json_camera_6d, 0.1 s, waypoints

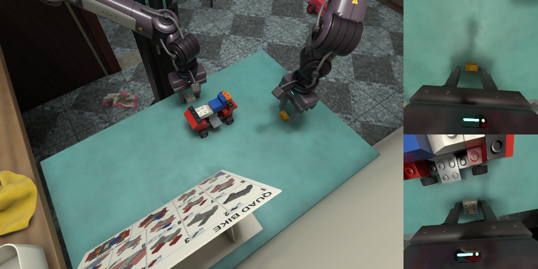R -42 -131 784, 2 48 88, -91 36 -17, 48. L 276 -75 716, 3 48 88, -40 -80 45, 48. Base. Camera 644, -2 -47 -88
{"right": {"position": [-0.042, -0.131, 0.784], "rotation": [0.403, 0.800, -0.444, -0.915, 0.364, -0.174], "gripper": 0.048}, "left": {"position": [0.276, -0.075, 0.716], "rotation": [-0.917, 0.361, -0.169, -0.398, -0.801, 0.447], "gripper": 0.048}, "base": [0.000, 0.000, 0.000]}

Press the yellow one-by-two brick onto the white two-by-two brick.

{"right": {"position": [-0.042, -0.131, 0.784], "rotation": [0.414, 0.799, -0.437, -0.910, 0.373, -0.180], "gripper": 0.020}, "left": {"position": [0.276, -0.075, 0.717], "rotation": [-0.917, 0.361, -0.169, -0.398, -0.801, 0.447], "gripper": 0.048}, "base": [0.000, 0.000, 0.000]}
